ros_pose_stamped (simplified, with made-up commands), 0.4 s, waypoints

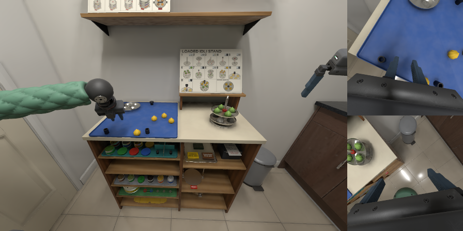R 571 -359 282, 33 -9 -94, -26 -97 0, 110. L 582 429 90, 46 23 -86, 45 -89 0, 33. Base. Camera 145 22 398, 85 20 -49, 23 -97 0
right_pose: {position: {x: 0.5705, y: -0.3589, z: 0.2815}, orientation: {x: 0.977, y: -0.127, z: 0.170, w: 0.022}}
right_gripper: {position: 0.1100}
left_pose: {position: {x: 0.5817, y: 0.4290, z: 0.0897}, orientation: {x: -0.937, y: -0.223, z: -0.261, w: 0.061}}
left_gripper: {position: 0.0328}
base: {forward: 0.0000, left: 0.0000, turn_left: 0.000}

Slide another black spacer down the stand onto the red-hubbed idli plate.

right_pose: {position: {x: 0.5704, y: -0.3585, z: 0.2818}, orientation: {x: 0.977, y: -0.127, z: 0.170, w: 0.022}}
left_pose: {position: {x: 0.5502, y: 0.4890, z: 0.0826}, orientation: {x: -0.953, y: -0.053, z: -0.299, w: 0.016}}
